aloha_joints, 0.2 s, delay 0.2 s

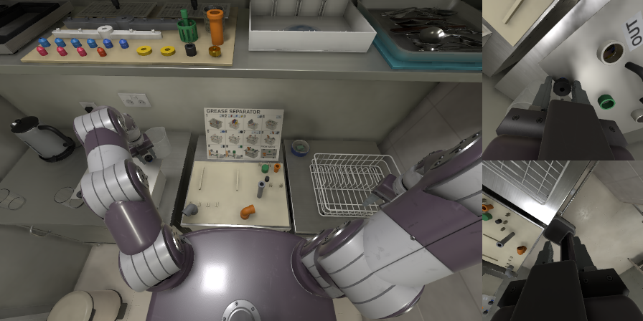R joints 53 -12 31 119 0 43 -9, 218 -396 357, 0 0 -100, -70 -71 0, 42. L joints 31 51 22 61 0 45 -170, 494 447 183, 0 0 -100, -65 76 0, 41. Torso joints 939. Base. Camera 13 3 902, 55 2 -83, 3 -100 0
[0.539, 0.896, 0.387, 1.068, 0.004, 0.788, -2.973, 0.44, 0.926, -0.205, 0.533, 2.072, 0.004, 0.743, -0.152, 0.45, 0.939, 0.000, 0.000, 0.000]

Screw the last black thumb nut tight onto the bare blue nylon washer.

[0.539, 0.895, 0.389, 1.070, 0.006, 0.784, -2.790, 0.44, 0.925, -0.204, 0.533, 2.071, 0.004, 0.743, -0.150, 0.45, 0.939, 0.000, 0.000, 0.000]
